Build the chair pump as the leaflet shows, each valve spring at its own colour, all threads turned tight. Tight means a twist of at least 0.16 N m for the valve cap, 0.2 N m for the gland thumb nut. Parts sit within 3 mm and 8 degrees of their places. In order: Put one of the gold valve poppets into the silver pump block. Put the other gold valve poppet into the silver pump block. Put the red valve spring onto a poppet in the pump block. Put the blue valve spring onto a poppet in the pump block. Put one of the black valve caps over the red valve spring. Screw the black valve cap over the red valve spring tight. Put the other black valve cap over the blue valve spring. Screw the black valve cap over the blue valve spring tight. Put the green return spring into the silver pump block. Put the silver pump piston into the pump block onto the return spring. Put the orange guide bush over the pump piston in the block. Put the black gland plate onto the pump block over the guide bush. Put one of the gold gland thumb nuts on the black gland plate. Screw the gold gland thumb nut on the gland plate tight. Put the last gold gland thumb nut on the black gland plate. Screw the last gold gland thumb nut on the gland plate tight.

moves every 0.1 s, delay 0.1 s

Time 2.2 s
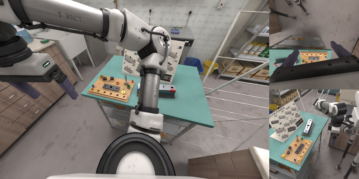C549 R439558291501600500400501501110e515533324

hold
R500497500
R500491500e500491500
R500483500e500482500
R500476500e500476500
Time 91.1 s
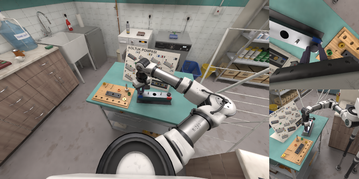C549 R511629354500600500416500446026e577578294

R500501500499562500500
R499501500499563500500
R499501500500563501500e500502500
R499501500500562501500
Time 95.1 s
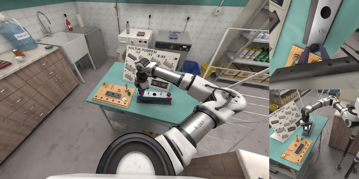C549 R511629354500600500554500416034e577569294

R500500500501436500500
R500500500501436500500
R500500500500436500500e501507500
R500500500500436500500
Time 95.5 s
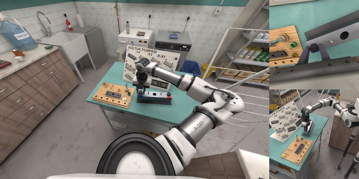C549 R511629354500600500599500490034e577571294

R500500500500436500500
R500500500500436500500
R500500500500436500500
R500501500500436500500e500508501
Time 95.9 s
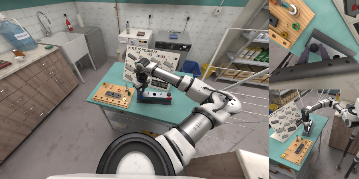C549 R511629354500600500570500571034e577573294

R500500500500435500500
R499500500500435501500
R500501500500436501500
R500500500501436500500e500505499
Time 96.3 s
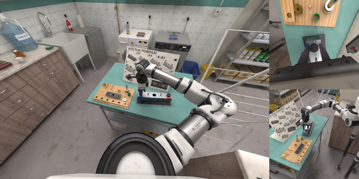C549 R511631354500600500487500599034e577577294

R500500500501436500500
R500500500500436500500
R500498501500436500500
R500500500500436500500
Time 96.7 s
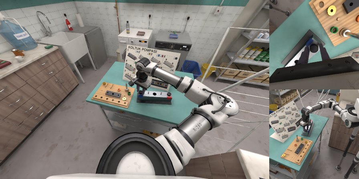C549 R511628354500600500415500552034e577576294

R500501500500440500500
R500501500500461500500
R500500500500484500500
hold
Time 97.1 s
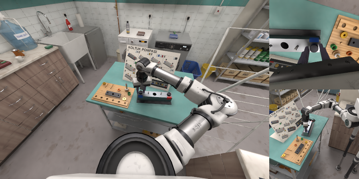C549 R511629354500600500403500478034e577577294

hold
hold
R500500500500500500466
hold
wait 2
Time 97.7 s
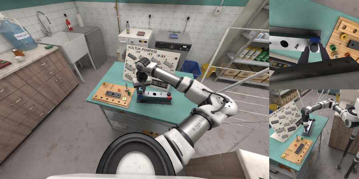C549 R511629354500600500403500475034e577577294

hold
hold
R500500500500514500500
R500500500500537500500e501500499
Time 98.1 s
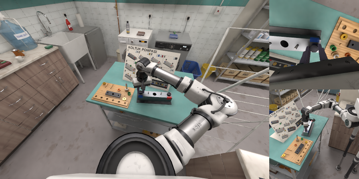C549 R511629354500600500403500476026e577577294

R500500500500556500500
R499500500500563500500
R499500500500564500500
R499500500500564500500e500499500
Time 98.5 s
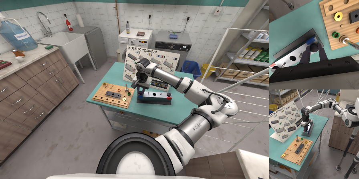C549 R511630354500600500413500550026e577577294

R499500500499564500500
R499500500499564500500
R499500500499564500500
R499500500499564500500e500497500
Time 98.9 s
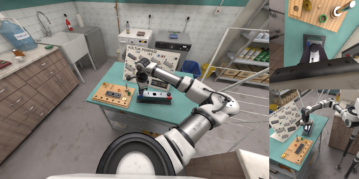C549 R511629354500600500485500599026e577575294

R499500500499564500500
R499500500499564500500e500499501
R499500500499564500500
R499500500500564500500
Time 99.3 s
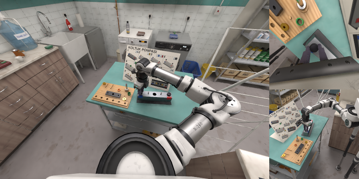C549 R511630354500600500568500574026e577575294

R499500500500565501500
R499500500500565501500
R499500500500564500500
R499500501500564501500
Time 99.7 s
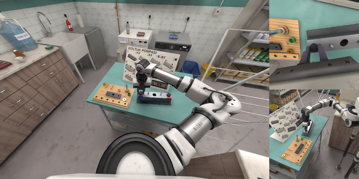C549 R511631354500600500600500492026e577574294

R499500501500564501500
R500500501500564500500
R500500500500564501500e500496498
R500500500500564501500
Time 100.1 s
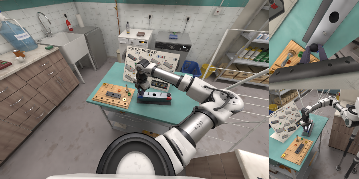C549 R511631354500600500557500418026e577571294

R500500500500564500500e500496499
R500500500500564500500
R500500500500551500500
R500500500500527500500
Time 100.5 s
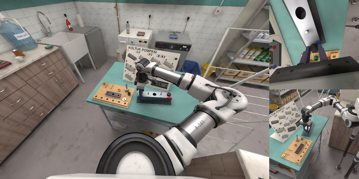C549 R511630354500600500472500404026e577568294

hold
R500500500500501500500
hold
R500500500500500500510
R500500500500500500508
hold
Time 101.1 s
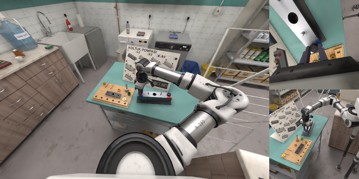C549 R511630354500600500459500409026e577567294

hold
R500500500500496500500
R500500500500475500500
R500500500500452500500
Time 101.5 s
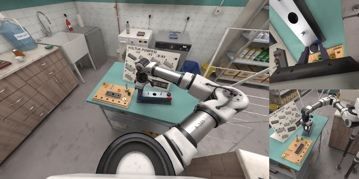C549 R511630354500600500461500408034e577567294

R500500500500439500500e501511501
R500500500500436500500
R500500500500436500500
R500500500500436500500
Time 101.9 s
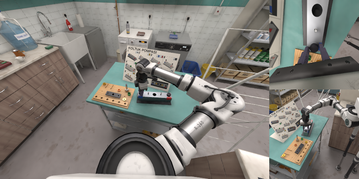C549 R511630354500600500534500406034e577571294

R500500500500436500500
R500500500501436500500
R500500500501436500500e501507499
R500500500500436500500
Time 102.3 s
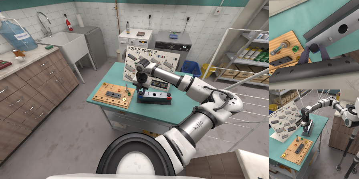C549 R511630354500600500595500468034e577572294

R500500500500436500500
R500500500500436500500
R500500500500436500500
R500500500500436500500e500508501
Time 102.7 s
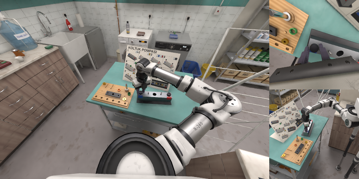C549 R511630354500600500584500554034e577573294

R500500500500436500500
R500501500500436500500
R500501500500436500500
R500500500500436500500
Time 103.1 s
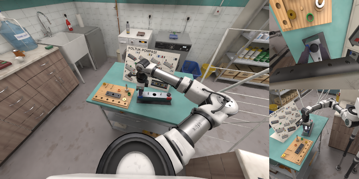C549 R511630354500600500510500599034e577576294

R500500500500436500500
R500500500500436501500e500506500
R500500500500436501500
R500500500500436500500
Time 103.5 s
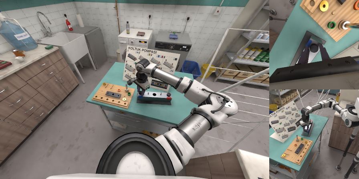C549 R511630354500600500429500570034e577577294

R500499500501436500500
R499500500501440500500
R500500500500461500500
R500500500500483500500
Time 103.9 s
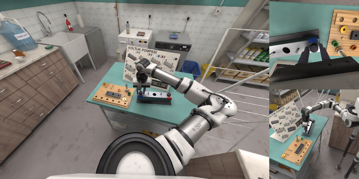C549 R511630354500600500401500490034e577578294

hold
R500500500500500500500
hold
R500500500500501500466
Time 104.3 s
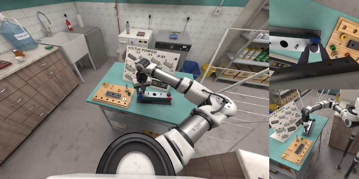C549 R511630354500600500403500475034e577578294

hold
R500500500500500500500
hold
hold
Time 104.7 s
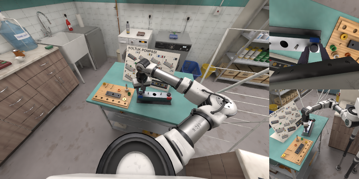C549 R511630354500600500403500475028e577578294

hold
R500500500500513500500e501502500
R500500500500537500500
R500500500500556500500
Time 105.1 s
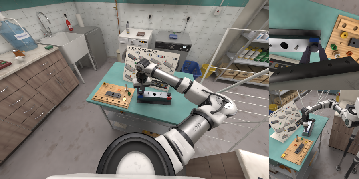C549 R511630354500600500401500487026e577578294

R499500500499563500500
R499500500499564500500e500501501
R499500500500564500500
R499500500500564500500
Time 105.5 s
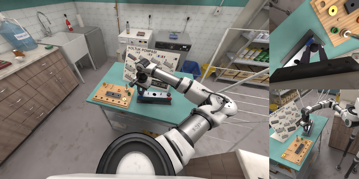C549 R511630354500600500426500568026e577577294

R499500500500564500500
R499500500500564500500
R499500500499564500500
R499500500499564500500
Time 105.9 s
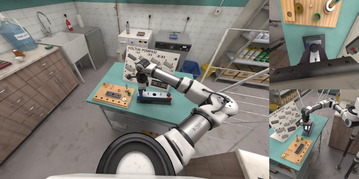C549 R511630354500600500507500600026e577576294

R499500500500565500500
R499500500500565501500e500498499
R499500500500564501500
R499500500500564500500
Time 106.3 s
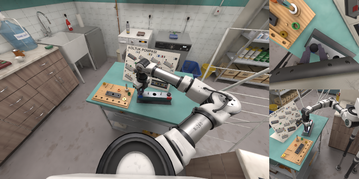C549 R511629354500600500583500556026e577573294

R499500500499564500500e500498501
R499500500500564501500
R499500501500564501500
R499500500500564501500
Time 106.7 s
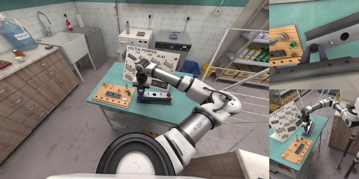C549 R511630354500600500596500471026e577573294

R500500500500564501500
R500500500500564501500
R500500500500564501500
R500500500500564500500e500495499
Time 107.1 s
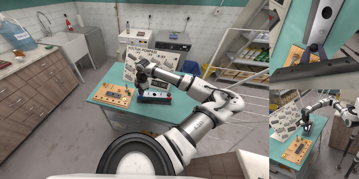C549 R511630354500600500537500407026e577570294

R500500500500564500500
R500500500500551500500
R500500500500527500500
hold
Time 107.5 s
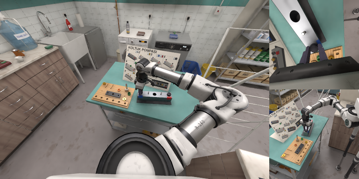C549 R511630354500600500461500408026e577567294

R500500500500501500500
hold
hold
R500500500500500500510
R500500500500500500508
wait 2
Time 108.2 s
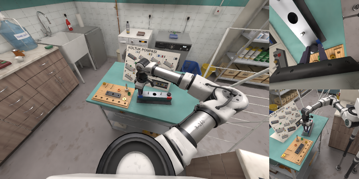C549 R511630354500600500459500409026e577567294

hold
hold
R500500500500496500500
R500500500500475500500
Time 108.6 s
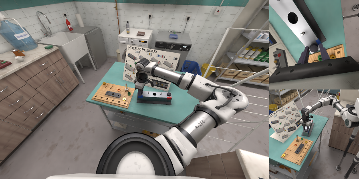C549 R511630354500600500459500409034e577567294

R500500500500452500500e501507500
R500500500500439500500
R500500500500437500500
R500500500500436500500
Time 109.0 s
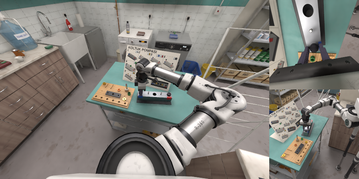C549 R511630354500600500513500401034e577569294

R500500500500436500500
R500500500500436500500e501507500
R500500500500436500500
R500500500500436500500
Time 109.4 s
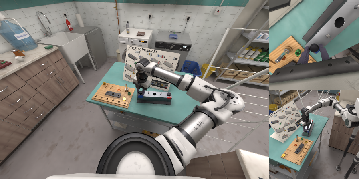C549 R511630354500600500585500448034e577571294

R500500500501436500500
R499500500501436501500e501506499
R500500500500436500500
R500500500500436500500
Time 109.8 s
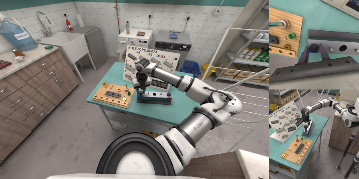C549 R511630354500600500594500534034e577573294

R500500500500436500500e500505500
R500500500500436500500
R500500500500436500500
R500499500500436500500
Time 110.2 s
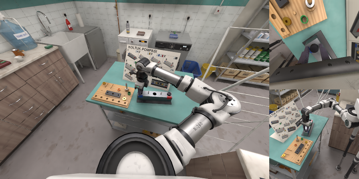C549 R511628354500600500532500595034e577574294

R500500500500436500500
R500500500500435500500
R500500500500435500500
R500500500500436501500
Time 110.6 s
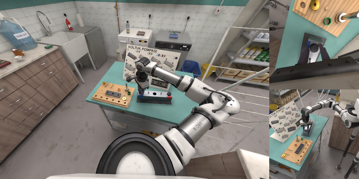C549 R511628354500600500446500584034e577574294

R500500500500436501500
R500501500500436500500
R500501500501440500500
R500500500501461500500
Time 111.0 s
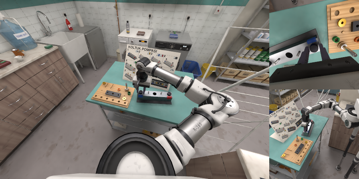C549 R511628354500600500400500510034e577576294

R500499500500484500500
hold
hold
hold
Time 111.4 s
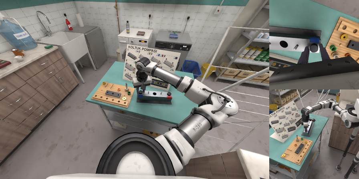C549 R511628354500600500403500475034e577576294

R500500500500500500466
hold
hold
hold
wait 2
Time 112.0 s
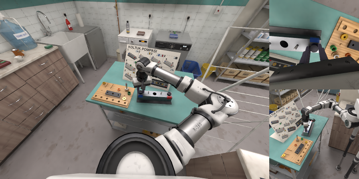C549 R511628354500600500403500475027e577576294

R500500500500514500500
R500500500500537500500
R500501500500556500500
R499501500500563500500
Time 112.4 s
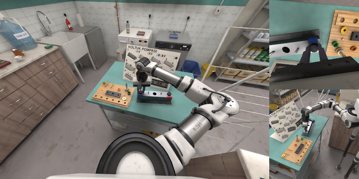C549 R511628354500600500400500507026e577575294

R499501500500564500500
R499500500500564500500
R499500500500564500500e500498500
R499500500499564500500
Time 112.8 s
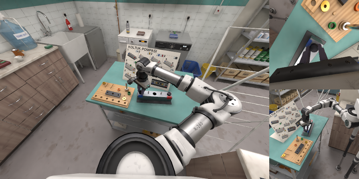C549 R511628354500600500444500583026e577573294

R499500500499564500500
R499500500500564500500
R499500500500564500500
R499500500500564501500
